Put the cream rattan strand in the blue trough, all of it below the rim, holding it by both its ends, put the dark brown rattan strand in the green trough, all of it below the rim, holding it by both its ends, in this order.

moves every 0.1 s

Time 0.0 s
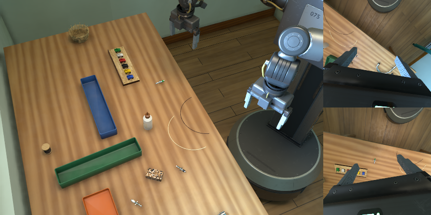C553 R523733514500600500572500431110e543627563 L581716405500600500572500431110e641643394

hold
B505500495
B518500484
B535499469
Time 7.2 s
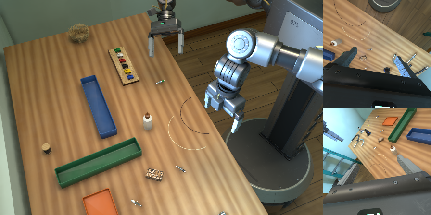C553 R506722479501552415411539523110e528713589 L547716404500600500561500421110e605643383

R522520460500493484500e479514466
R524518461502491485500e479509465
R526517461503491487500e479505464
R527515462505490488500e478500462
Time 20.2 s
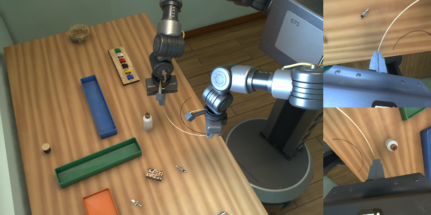C553 R500755449500600501402500482000e511660504 L544754412500600500504500600000e595659387

R492494494500486500500 L500495497500508500500
R493496494500489500500 L499497497500506500500
L499498498
hold
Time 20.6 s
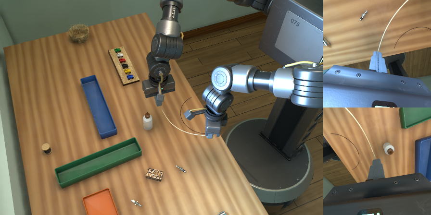C553 R498753447500600501405500470000e512658502 L544753411500600500510500599000e595658387

R500500500
L500500500
hold
B503500498
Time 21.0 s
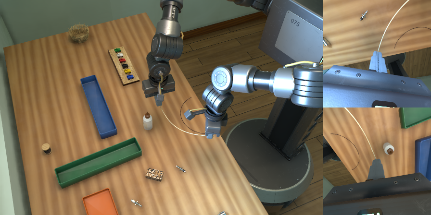C553 R498753447500600501405500470000e512658502 L544753411500600500510500599000e596658387

B510500491
B521500481
B532499469
R497503500 L497502500 B543498459
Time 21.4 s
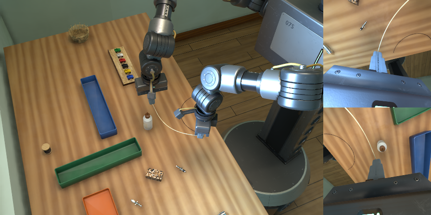C553 R489753450500600501403500475000e506658503 L532753411500600500516500599000e585658385

R497502501500500499500 B552497451
R498501502 L498500502 B560497447
B565496443
B568496440
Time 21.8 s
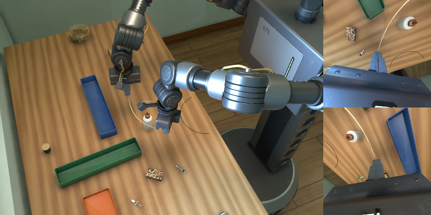C553 R464753462500600501400500491000e491658511 L501753417500600500531500595000e552658383

B570496438
B569496440
L500500501 B567496442
B561496447
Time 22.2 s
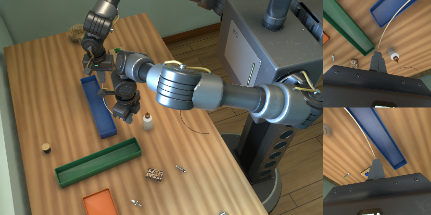C553 R438754479501600501400501507000e473658524 L467753428500600500546500589000e511658386

B554497454
L502499500 B545498462
B536498471
B526499479
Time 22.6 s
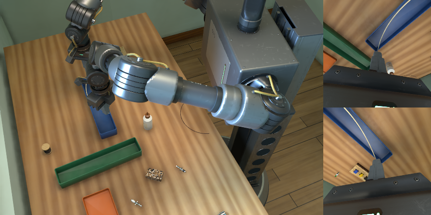C553 R424754492501600500402501518000e463658534 L447754439500600500556500583000e484658393

R502498499 L502499499 B513499490
R502498498
L503498498
hold
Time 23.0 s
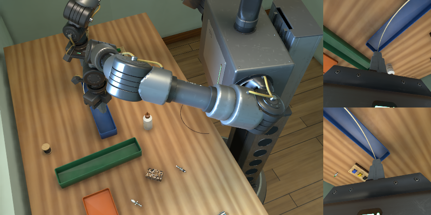C553 R423753493501600500402501519000e461658535 L446753439500600500556500583000e480658394

hold
hold
hold
hold
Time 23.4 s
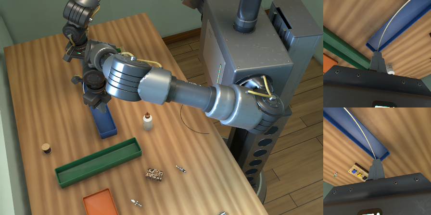C553 R423753493501600500402501519000e461658535 L445753439500600500556500583000e480658394

R501500500 L501500500 B500500500
R500508501500498501500 L500508500500502500500
R499517502500495501500 L499517500500505500500
R499525504500490500500e496517504 L499525499500510500500
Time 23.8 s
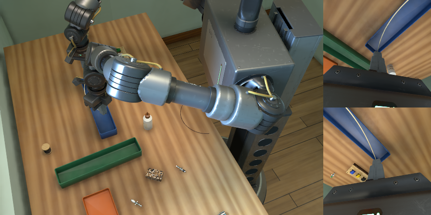C553 R423757494500600501401500515000e460660535 L445757439500600500560500580000e479659394

R498528506500486500500e495523506 L500529499500515500500
R498533506500485500500 L500533499500516500500
R498536505500487500500e494529502 L500536499500514500500
R499537503500492500500e495532503 L500537499500508500500e494529500
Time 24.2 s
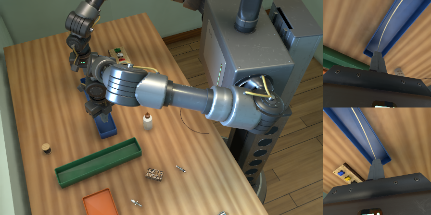C553 R422770496500600501400500497000e458669536 L445770439500600500574500567000e477667396

R500534501 L500535499e494533498
R500529500 L500530500
R500524500 L500524500
R501517500 L501517500
